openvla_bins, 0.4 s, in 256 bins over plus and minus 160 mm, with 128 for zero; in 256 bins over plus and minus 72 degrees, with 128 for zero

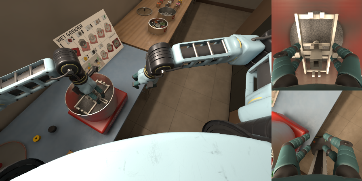R 34 -34 504, -17 26 95, 99 2 17, 33, tips 18 -24 131, 19 24 131, -19 24 131, -19 -24 131. L -211 22 508, -1 49 87, 89 41 -22, 77, tips 19 46 131, 19 -48 131, -19 -47 131, -19 46 131. Base. Camera 626, 0 -48 -88

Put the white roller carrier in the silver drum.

128 128 128 128 128 128 75 128 128 128 128 128 128 128 128 128 128 128 128 128 141 152 129 128 127 141 128 128 128 128 128 128 128 128 128 128 128 128 128 128 128
